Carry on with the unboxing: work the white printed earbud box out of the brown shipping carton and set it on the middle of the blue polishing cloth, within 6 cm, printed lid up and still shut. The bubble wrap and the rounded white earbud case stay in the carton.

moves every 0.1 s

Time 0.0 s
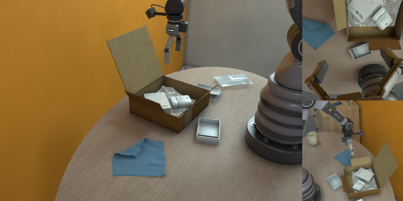C532 R518582446500600500538500593092

R500500500500500500494
R498505505500504500500
R494513514500510500500
R491519519500515500500
R491521520500518500500
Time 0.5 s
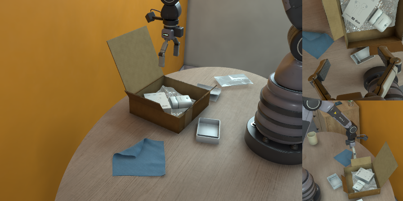C532 R515588452501600500553500585086

R492522518500519500500
R492521517500519501500
R493521515500518500500
R494522514501518500500
R495522513501519500500
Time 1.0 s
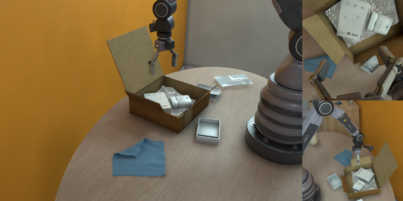C532 R511600461500600500579500561086

R494523512500519501500
R495524511500518501500
R495525511500519500500
R495527511500519500500
R496530510500518500500
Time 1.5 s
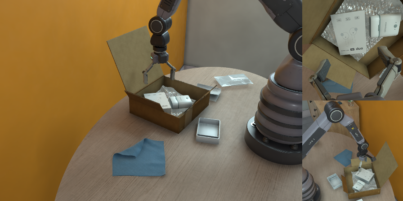C532 R508613467500600500595500532086

R497528508500513500500
R497524506500507500500
R499515503
R499506501
hold
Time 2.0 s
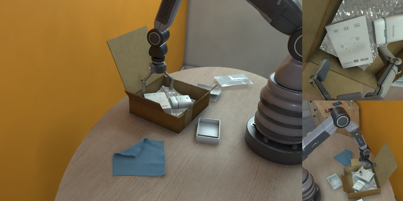C532 R507623469500600500598500519086

R500500500
hold
R500505500
R499513499
R499518498
R499518498
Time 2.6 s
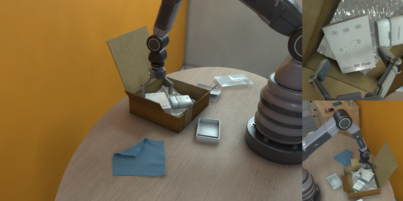C532 R506629469500600500598500519086

R499516499
R500514500
R500512500
R500510500
R500507500
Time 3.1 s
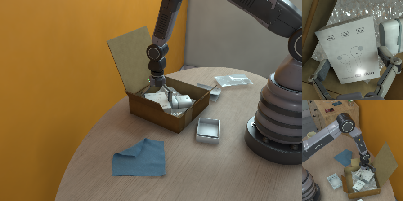C532 R506636469500600500598500519086

R500505500
R500503501
hold
R500501500
hold
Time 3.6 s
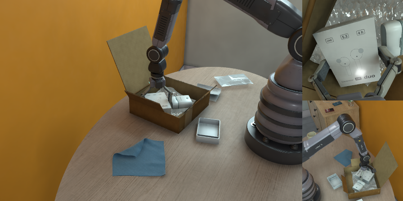C532 R506637469500600500598500519086

hold
hold
hold
R500499500500500500490
hold
R500500500
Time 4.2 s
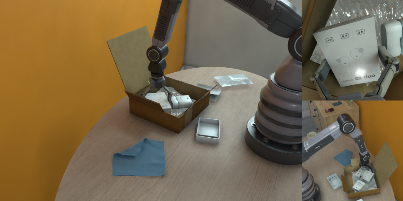C532 R506637469500600500598500519080

hold
hold
hold
R500500500500500500496
hold
hold
